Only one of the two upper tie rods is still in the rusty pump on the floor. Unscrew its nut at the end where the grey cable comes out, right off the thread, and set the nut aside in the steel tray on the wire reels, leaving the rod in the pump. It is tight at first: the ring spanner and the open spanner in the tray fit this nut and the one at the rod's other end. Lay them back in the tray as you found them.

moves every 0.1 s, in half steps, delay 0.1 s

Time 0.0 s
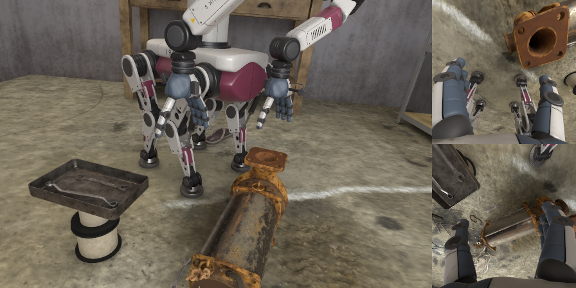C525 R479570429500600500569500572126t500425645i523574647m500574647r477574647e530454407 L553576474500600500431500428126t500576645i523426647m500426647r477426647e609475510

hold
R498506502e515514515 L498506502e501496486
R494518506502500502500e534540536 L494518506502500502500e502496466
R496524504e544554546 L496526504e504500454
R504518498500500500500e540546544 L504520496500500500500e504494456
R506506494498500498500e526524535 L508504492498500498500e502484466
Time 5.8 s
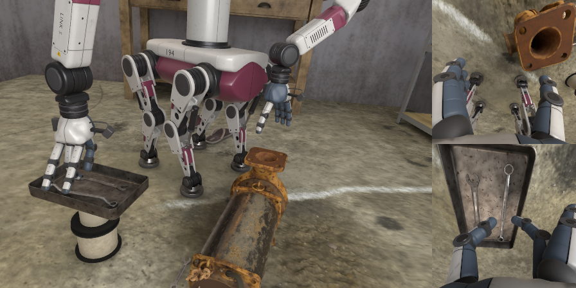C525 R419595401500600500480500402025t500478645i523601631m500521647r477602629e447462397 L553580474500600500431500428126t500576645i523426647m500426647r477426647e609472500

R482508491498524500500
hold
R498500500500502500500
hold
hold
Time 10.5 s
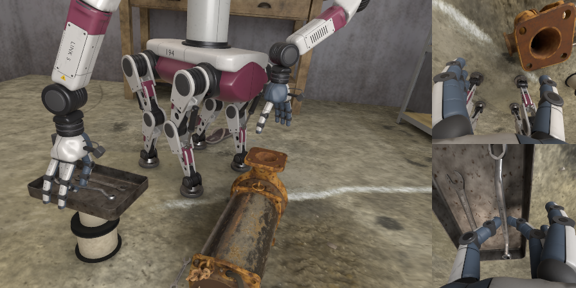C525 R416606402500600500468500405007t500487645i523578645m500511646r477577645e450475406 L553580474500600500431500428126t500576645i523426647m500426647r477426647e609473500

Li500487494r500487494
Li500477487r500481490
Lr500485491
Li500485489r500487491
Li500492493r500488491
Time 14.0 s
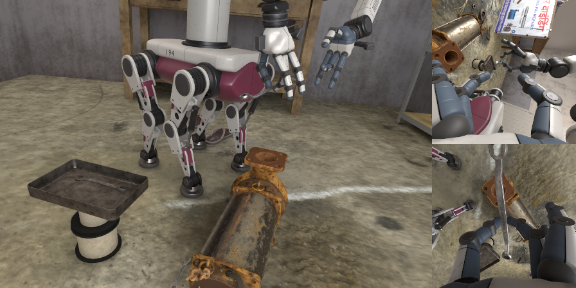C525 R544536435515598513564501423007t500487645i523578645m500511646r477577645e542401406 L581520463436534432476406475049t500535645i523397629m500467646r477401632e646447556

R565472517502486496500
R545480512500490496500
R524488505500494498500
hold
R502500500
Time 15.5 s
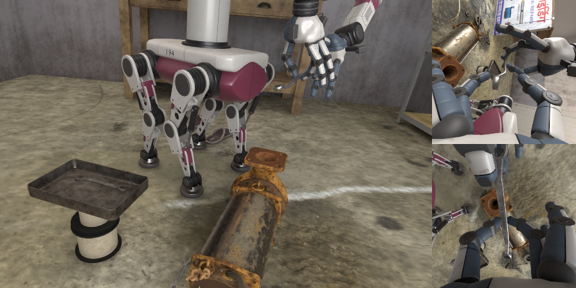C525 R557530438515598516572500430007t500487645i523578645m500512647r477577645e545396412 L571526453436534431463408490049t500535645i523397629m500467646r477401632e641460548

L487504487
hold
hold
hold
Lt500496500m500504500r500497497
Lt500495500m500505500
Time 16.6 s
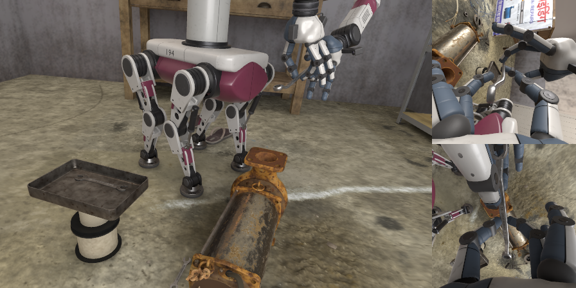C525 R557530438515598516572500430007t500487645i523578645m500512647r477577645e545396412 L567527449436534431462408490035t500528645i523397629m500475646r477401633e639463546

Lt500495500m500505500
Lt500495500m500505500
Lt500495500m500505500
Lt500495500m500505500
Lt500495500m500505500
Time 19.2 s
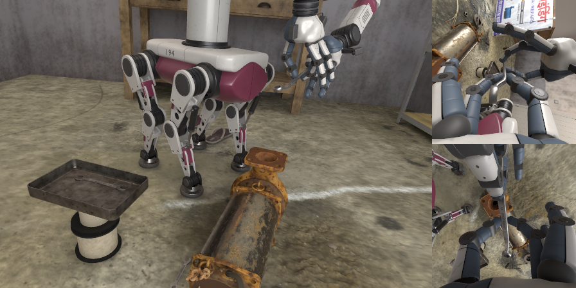C525 R557530438515598516572500430009t500486645i523578645m500513647r477577645e545396412 L567527449436534431462408490000t500510644i523418643m500494646r477412641e639463546

Rt500494500i500507496m500506500r500507497 Li500502501r500502501
Ri500514492m500504500r500516492 L500500500r500503501
Ri500514492r500515492
Ri500513491r500513491
Ri500512491r500511492 Lr500504502
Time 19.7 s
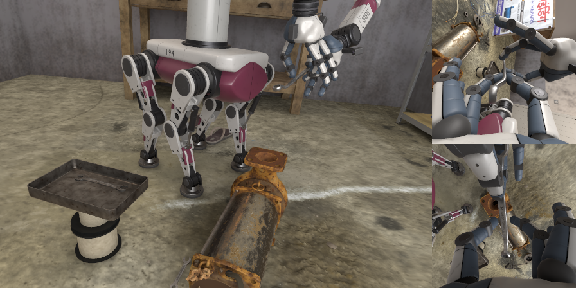C525 R557530438515598516572500430021t500480645i523589639m500518647r477591639e545396412 L567527449436534431462408490000t500510644i523420645m500494645r477418643e639463546

Ri500509493
Ri500506495r500505496
Rr500502498
hold
Rr500501499
R500496500
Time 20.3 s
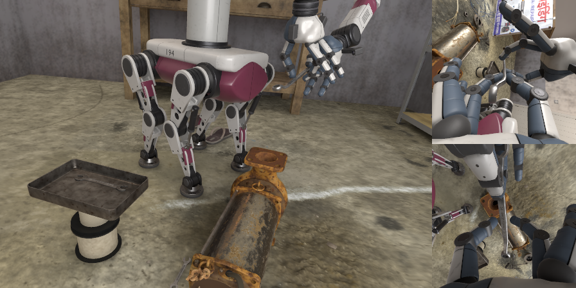C525 R557530438515598516572500430022t500479645i523602629m500519647r477602630e545396412 L567527449436534431462408490000t500510644i523421645m500494645r477422645e639463546

R496480496
R494464494
R492452492
R492450494
R494458494
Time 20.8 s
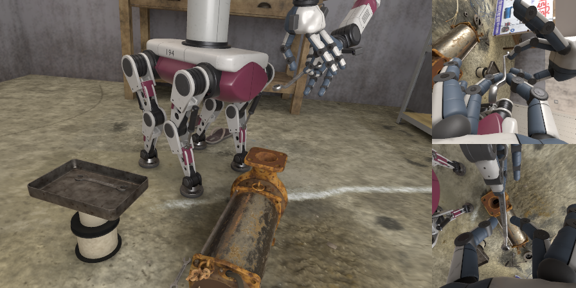C525 R556522436515598515572500430022t500479645i523602629m500519647r477602629e540386412 L567527449436534431462408490000t500510644i523421645m500494645r477422645e639463546

R496470494
R496484498
hold
hold
hold
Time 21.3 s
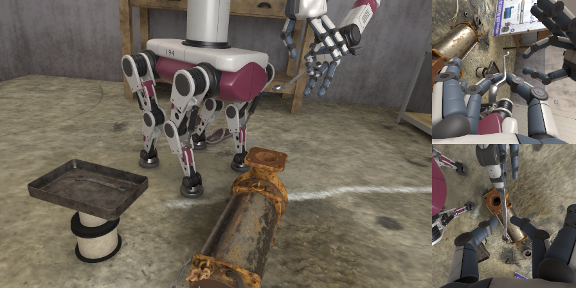C525 R555517436515598516572500430022t500479645i523602629m500519647r477602629e538382412 L567527449436534431462408490000t500510644i523421645m500494645r477422645e639463546

R489496483512510503500t500498500m500502500
R477492469526520503500
R470490463532524503500
R470490465530524505500 L500500500
R472490465530524505500
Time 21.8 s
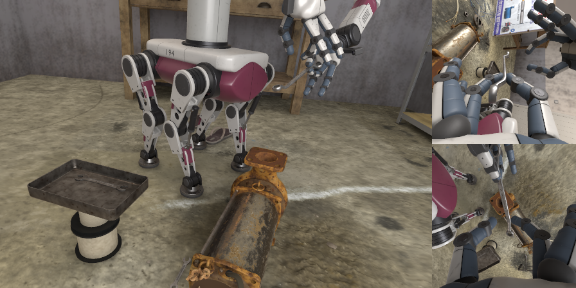C525 R549515429516593532560516421025t500478645i523602629m500520647r477602629e518385395 L567527449436534431462408490000t500510644i523421645m500494645r477422645e639463546

R472492465530524505500
R472490465530524505500 L500502496498498508500
R472490465530524505500 L500504496495498514500
R470490465530524505500 L498506494495500518500
R472492465530524505500 L500506492495500518500
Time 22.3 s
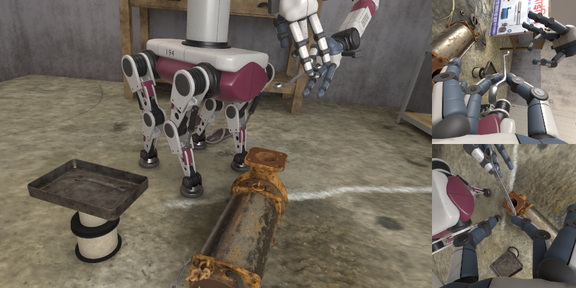C525 R542512420522582552540541418025t500477645i523602629m500521647r477602629e493393384 L567527448434527430470405492000t500510644i523421645m500494645r477422645e638465545

R474492467530524503500 L502506494495498518500
R473496469532524503500 L500506494495498518500
R475500471532524505500 L498506492495500518500
R477504473530522505500 L500508494495500518500
R481506477530522505500 L500506494493498518500
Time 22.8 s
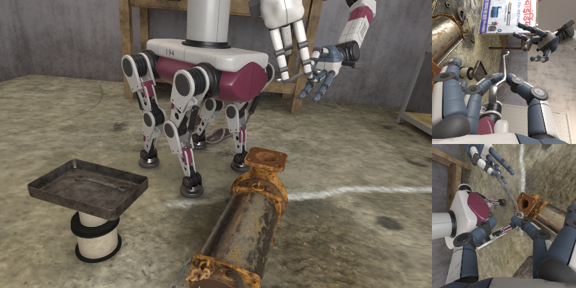C525 R535511413532566568521565427025t500477645i523602629m500521647r477602629e478403380 L567529447431513429486401496000t500510644i523421645m500494645r477422645e634470543

R483510481530524505500 L500504492493498518500
R487514483530524505500 L498506494495498518500
R489516485530524503500 L498506494495500516500
R489520487530524503500 L500504496498500510500
R490522490530524505500
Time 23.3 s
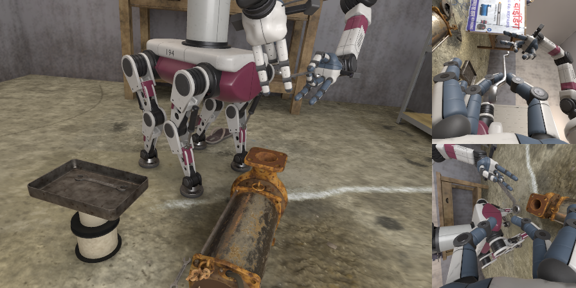C525 R532513409544550575505582442025t500477645i523602629m500521647r477602629e473412379 L567530445431501428499400500000t500510644i523421645m500494645r477422645e630475541

R492524492530524505500
R492526492530524505500
R492526490530524505500
R492524492530526503500
R492524492530526503500
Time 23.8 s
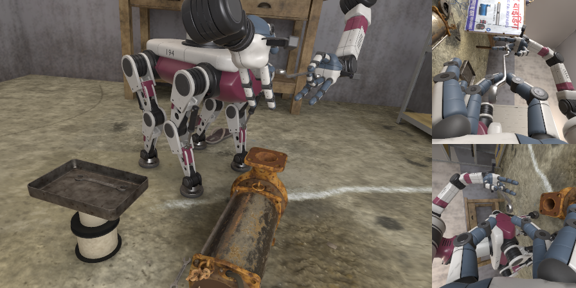C525 R530520406560529574490595470025t500477645i523602629m500521647r477602629e471429379 L567530445431501428500400500000t500510644i523421645m500494645r477422645e630475541

R492522494528522505500
R496514496516514503500
hold
R500500500500502500500
hold
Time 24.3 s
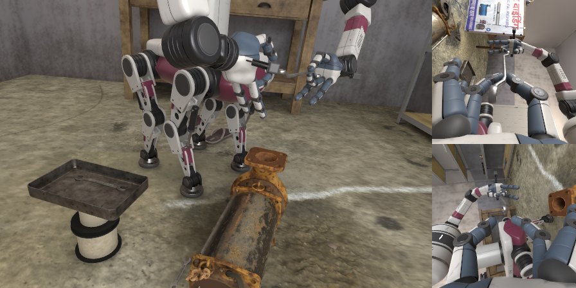C525 R529523405568521570486598484025t500477645i523602629m500521647r477602629e470435380 L567530445431501428500400500000t500510644i523421645m500494645r477422645e630475541

hold
R511506513t500504499m500495498
R523510525500498498500t500512496i500497503m500482493r500496503
R529512531500498496500t500505498i500500501m500494498r500500501
R527512529t500512496i500496503m500484494r500497503
R523510527t500497502i500501499m500507504r500503498
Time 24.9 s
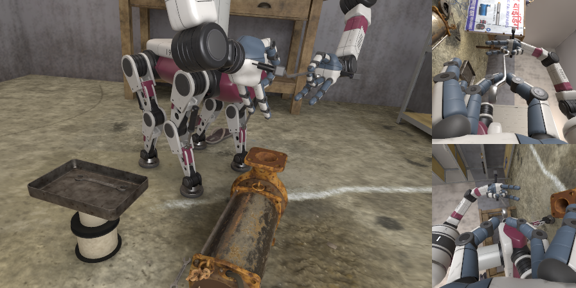C525 R533525409567520571487598484007t500484643i523601630m500509643r477600631e473437380 L567530445431501428500400500000t500510644i523421645m500494645r477422645e630475541

R519506521i500503497
R513502515t500494503i500504496m500515507
Rt500497501i500504496m500515506
Ri500503498m500515506
R510498508502500498500i500502498m500514506
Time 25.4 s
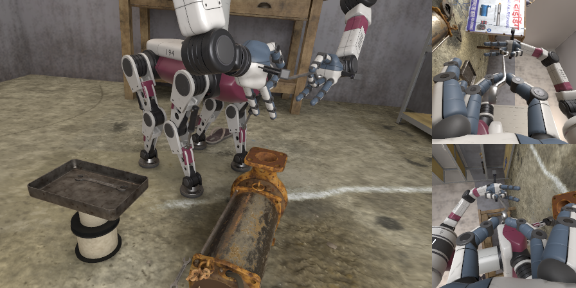C525 R536526412568521571487598484013t500482645i523599633m500513644r477602629e474438381 L568530446431501427499400499000t500510643i523421645m500493645r477422645e631475541

Ri500504497m500512506 Lt500473483m500541468
hold
Rt500505500m500496501
Rm500490498
Rt500505500m500488498 Lm500540470
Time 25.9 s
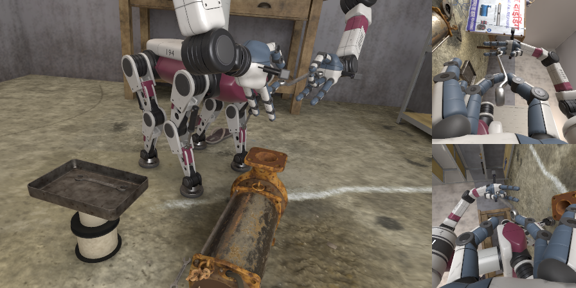C525 R536526412568521570487598484026t500483645i523602630m500528649r477602629e474438380 L568530446431501427499400499000t500511643i523421645m500494644r477422645e631475541

Rt500505500i500501499m500491499
Rt500505500
Rt500505500m500495500
Rt500505500
Rt500505500m500497501
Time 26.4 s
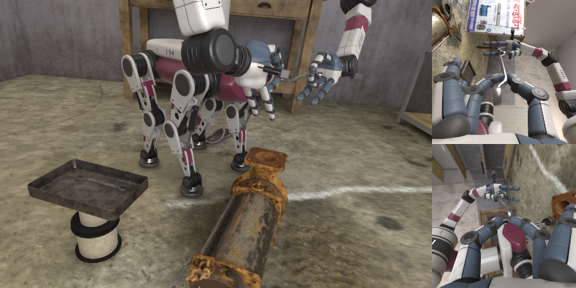C525 R536526412568521571487598484009t500490645i523601631m500518645r477602629e474438381 L568530446431501427499400499000t500511643i523421645m500494644r477422645e631475541

hold
Rm500499502
Rm500499502
Rt500503499m500499501
Rt500513494i500499500m500486495r500498502
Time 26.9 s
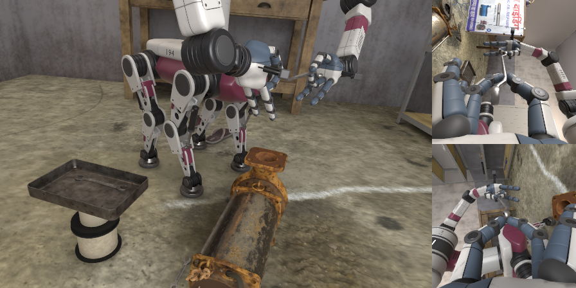C525 R536526412568521571487598484001t500494645i523601631m500513644r477602629e474439381 L568530446431501427499400499000t500510643i523421645m500494645r477422645e631475541

Rt500522487i500497503m500474487r500495504
R508498508t500517490i500496503m500480491r500494505
Rt500511494i500497502m500487496r500495504
Rt500507497m500493499r500495503
Rt500497501i500507494m500505504r500506495
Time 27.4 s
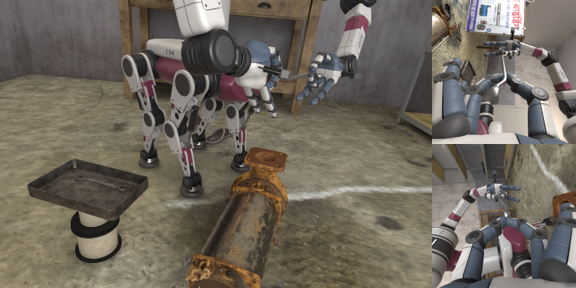C525 R536526413568520571487598484000t500498644i523595635m500510642r477595635e474439381 L568530446431501427499400499000t500510643i523421645m500494645r477422645e630475541

Rm500503504
Rt500498501
hold
hold
R500496500m500502504
R492494494
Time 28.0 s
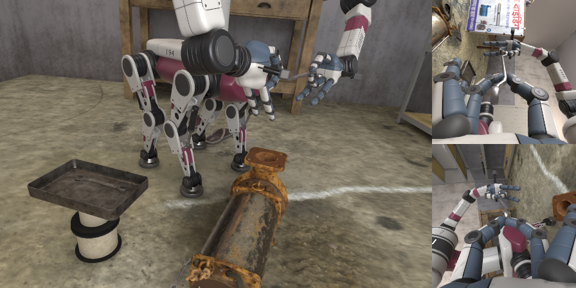C525 R536526412568520571487598484000t500494645i523602629m500510643r477602629e474439381 L568530446431501427499400499000t500510643i523421645m500494645r477422645e630475541

R494496494m500501503
Rm500499502
Rm500497501
R500500500500500500500m500497501 L500500500500500500500
Rm500497501
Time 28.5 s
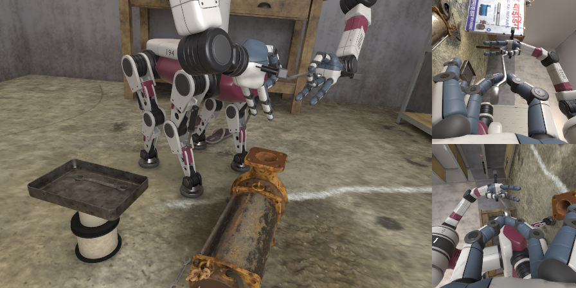C525 R534526411568520571488598484000t500494646i523602629m500509646r477603629e473438381 L568530445431501428499400500000t500510643i523421645m500494645r477422645e630475541

Rm500495500
Rt500511495i500498502m500485493r500499501
Rt500522487i500494505m500469480r500496503
Rt500530480m500460469r500493506
R498498498t500526482i500495504m500464473r500494505
R492496492t500513489i500500501m500477484r500498502
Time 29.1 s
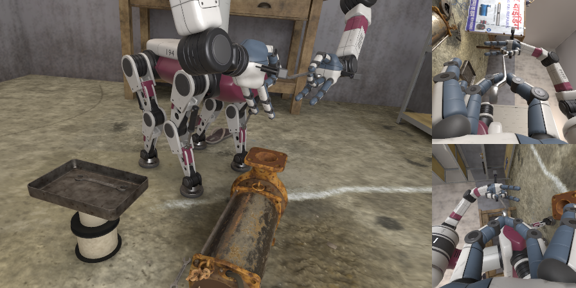C525 R534526411568520571488598484000t500495645i523597633m500506646r477598633e473438381 L568530445431501428499400499000t500510643i523421645m500494645r477422645e630475541

R487494483502500500500t500493498i500504497m500501497r500503497
R487494483t500480500i500505495m500518501r500506495
R489496487t500480501i500504496m500520503r500504496
R494498494t500485502m500515503
Rt500493501i500502498r500503497
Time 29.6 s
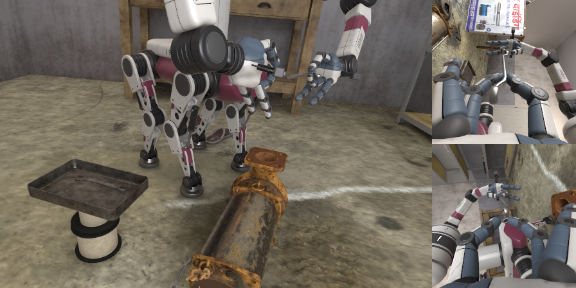C525 R532524408568519571488598485024t500479644i523599632m500521646r477600632e472438381 L568530445431501428499400500000t500510643i523421645m500494645r477422645e630475541

Rm500501500
hold
Rt500501500i500503498
R508506508500500498500t500501500m500499500
R519514521502502496500i500504496
R525516527504502496500i500503497
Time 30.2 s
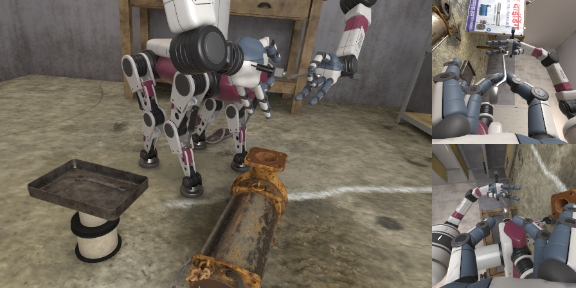C525 R533525409568518571489598486030t500475645i523600632m500523647r477602629e473439381 L568530445431501428499400499000t500510643i523421645m500494645r477422645e630475541

R525512527t500501500m500499500
R517506519500500498500
R508502508
hold
hold
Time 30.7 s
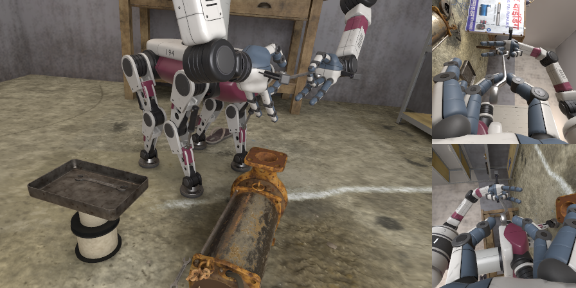C525 R537527414569516571490599487028t500476645i523602629m500522647r477602629e476442381 L568530445431501428499400499000t500510643i523421645m500494645r477422645e630475541

hold
Rt500505500m500495500
hold
Rm500495500
Rt500505500m500495500
Rt500505500m500495500
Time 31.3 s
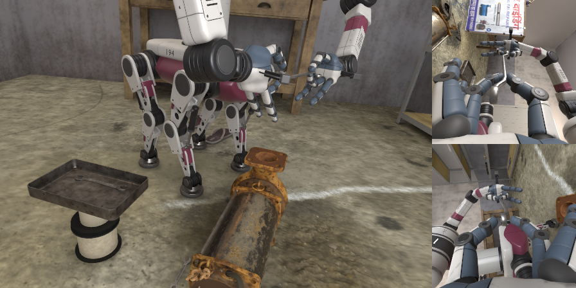C525 R537527414569516571490599487020t500480645i523602629m500518647r477602629e476442381 L568530445431501428499400499000t500510643i523421645m500494645r477422645e630475541

Rm500495500
Rt500505500m500495500
Rt500504500m500495500
Rt500504500m500494500
Rt500505500m500494500
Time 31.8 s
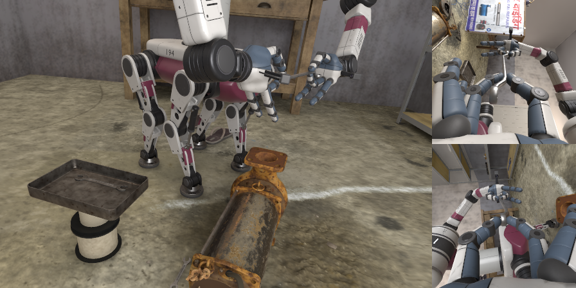C525 R537527414569516571490599487006t500487645i523602629m500510647r477602629e476442381 L568530445431501428499400499000t500510643i523421645m500494645r477422645e630475541

Rt500506497i500499501m500489495r500499501
Rt500518491i500495504m500472483r500495504
Rt500527483i500494505m500460468r500494505
R498500498t500528482i500494505m500460468r500494505
Rt500527483i500494505r500494505
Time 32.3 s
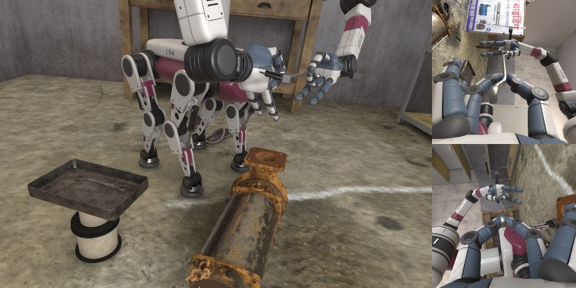C525 R538527414569516571490599487000t500492643i523598633m500504645r477598633e476442381 L567530445431501428499400500000t500510643i523421645m500494645r477422645e630475540

Ri500493505r500493505
Ri500493505m500461469r500493505
Rt500525484i500493504r500493504
Rt500524485i500493504m500460468r500493504
Ri500493504m500460467r500493504 L500500500
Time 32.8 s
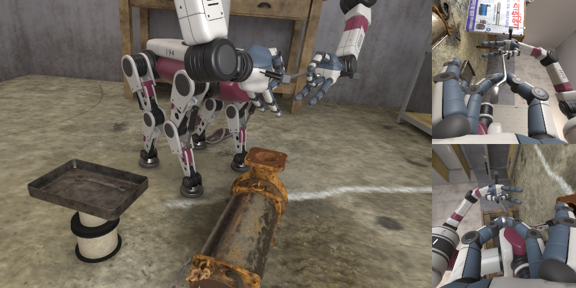C525 R538527414569516571490599487000t500494642i523589639m500505645r477589639e476442381 L567530445431501428499400500000t500510643i523421645m500494645r477422645e630475540

Ri500493504r500493504
hold
hold
hold
L500500500
Rt500523485m500461467
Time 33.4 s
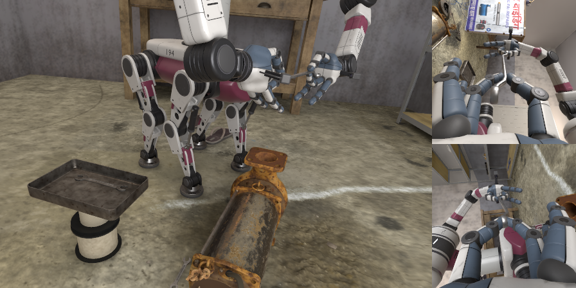C525 R537527414569516571490599487000t500494642i523580644m500505645r477580644e476442381 L567530444431501428499400500000t500510643i523421645m500494645r477422645e630475540

Rt500522485m500462467
Ri500498500r500498500
Rt500521485 L500500500
Rt500520485i500498500m500463468r500498500
Rm500464468
Rt500519485m500465469
Rt500521486 Lt500478487m500532479
Rm500464470 Lt500492497m500512495
Rt500522487 Lt500501500m500499500
Lt500502500m500498500
Rt500523487m500463470 Lt500503499m500497499
Lt500503499m500497499
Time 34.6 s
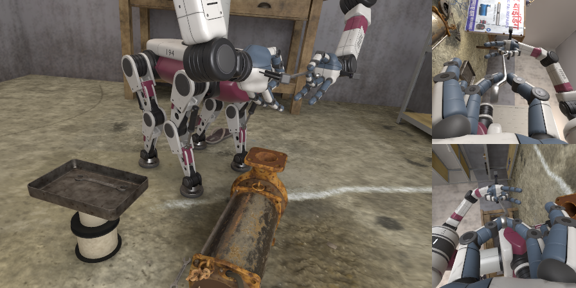C525 R537527413569517571490599487000t500493641i523577645m500504644r477577645e476442381 L566530444431501428499400500004t500513644i523421645m500492646r477422645e630475540

Rm500462469 Lt500512500i500489494m500487500r500488494
Rt500523487 Lt500515501i500486492m500487501r500482489
Rt500522487m500462469 Lt500510501i500487492r500483489
Rt500523487m500461468 Lt500503501i500490493m500495501r500487490
Li500492493r500492493
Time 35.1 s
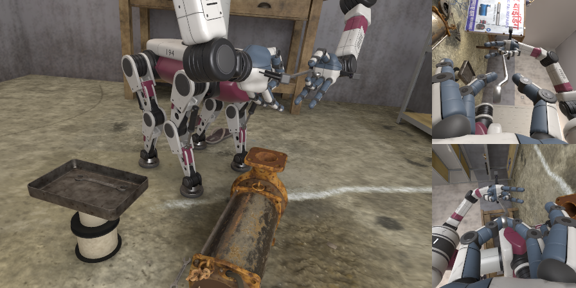C525 R537527413569516571490599487000t500493641i523577645m500504645r477577645e476442381 L567530444431501428499400500028t500526644i523408638m500479646r477407637e630475540

Li500493494r500495496
Lt500499500r500497497
Li500497498
Lr500499499
Rt500523487m500460467 Li500496496
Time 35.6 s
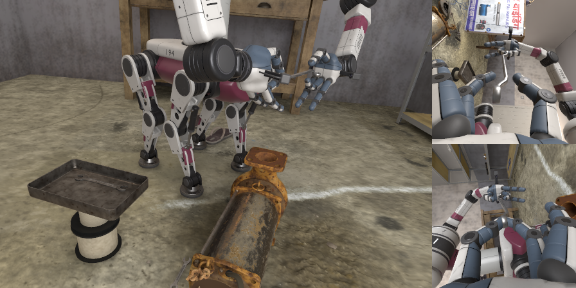C525 R537527413569516571490599487000t500494642i523577645m500505645r477577645e476442381 L567530444431501428499400500030t500525645i523401633m500478647r477398629e630475540

R509500488
R521500469 Li500497497
R520500453494500502500
R505502446486502503500
R480506451478502507500
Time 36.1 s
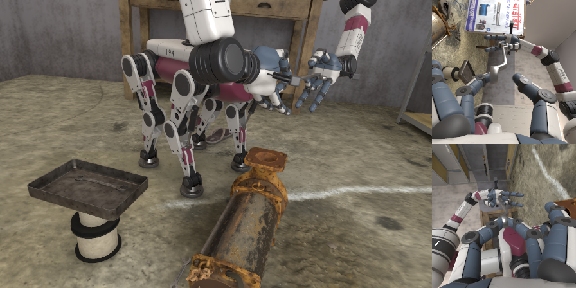C525 R540528406569519570489598484000t500494642i523577645m500505645r477577645e478442381 L567530444431501428500400500030t500525645i523398629m500478647r477397629e630475540

R458508462469502511500m500459466
R443508471465502510500
R439508475465504510500
R439510477465504510500
R439510477465502510500
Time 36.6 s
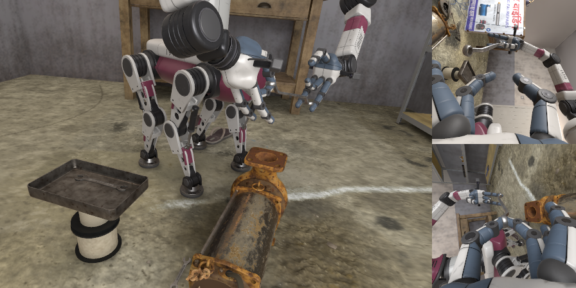C525 R526531396567547557479587455000t500494642i523577645m500505645r477577645e465429380 L567530444431501428500400500030t500525645i523398629m500478647r477397629e630475540

R439510475465502512500
R439510475465502512500
R441512475465502510500
R441514477465502510500
R441522477465502512500
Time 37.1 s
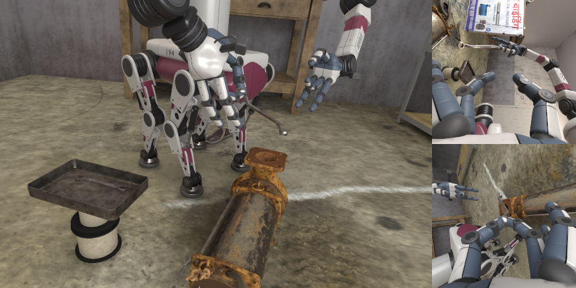C525 R510535390562569537469565431000t500494642i523577645m500505645r477577645e449420385 L566530444431501428500400500030t500525645i523398629m500477647r477397629e630475540

R441528475465502512500
R439536475465502510500
R439544475465502510500
R441550477465502510500t500522487m500459465
R443550477465504510500
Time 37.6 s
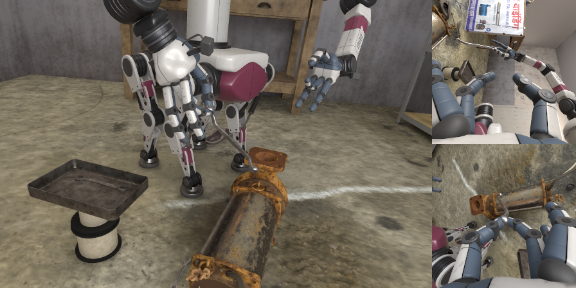C525 R494545383555583511462536415000t500494642i523577645m500505645r477577645e436423391 L567530444431501428499400500030t500525645i523398629m500478647r477397629e630475540

R449544480469504511500
R461532484478502507500
R472522489484502505500
R476518491486502503500
R478518491488500503500
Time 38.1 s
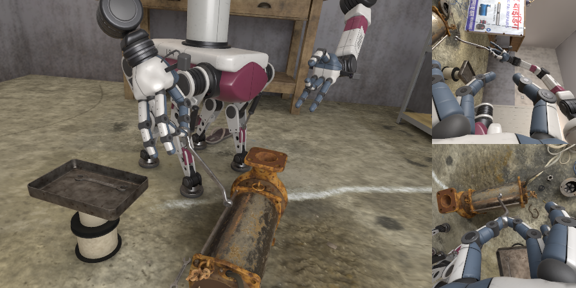C525 R484554378549587493459516410000t500494642i523577645m500505645r477577645e429430397 L567530444431501428499400500030t500525645i523398629m500478647r477397629e630475540

R476518491488500503500
R478518489486500503500
R474520491484502505500
R474522489484502505500
R472522489484502505500
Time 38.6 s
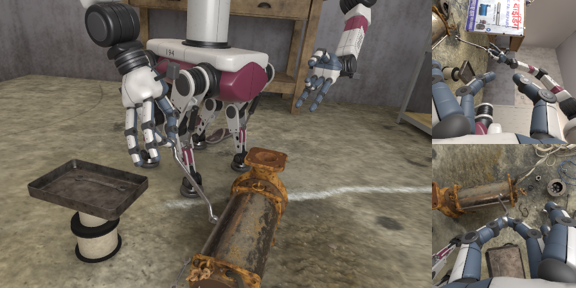C525 R479558376546587484458505410000t500494642i523577645m500505645r477577645e428432398 L567530444431501428499400500030t500525645i523398629m500477647r477397629e630475540

R471528487480502505500
R465544486474502509500m500458464
R469556489469504511500e522552497
R494562500474508509500
R516560511480508507500
